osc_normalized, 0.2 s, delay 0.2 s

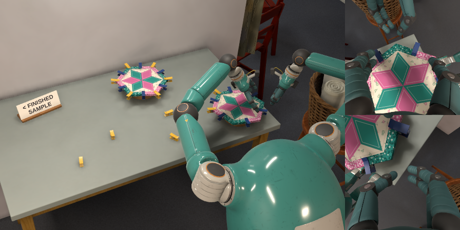R 484 -327 876, 11 28 -95, 59 -79 -16, 21, tips 0 -20 145, 12 19 146, -12 19 146. L 499 -227 908, -22 -55 -80, -90 43 -5, 115, tips 0 67 145, 12 -66 147, -12 -66 147. Base. Camera -693 833 2182, 65 -36 -67, -45 -89 5

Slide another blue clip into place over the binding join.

[0.130, 0.043, -0.005, -0.009, -0.005, 0.236, 0.66, 0.000, 0.000, 0.000, 0.000, 0.000, 0.000, 0.000, 0.000, 0.000, 0.032, -0.008, 0.002, -0.001, -0.001, 0.143, -0.82, 0.000, 0.000, 0.000, 0.000, 0.000, 0.000, 0.000, 0.000, 0.000, 0.000, 0.000, 0.000]
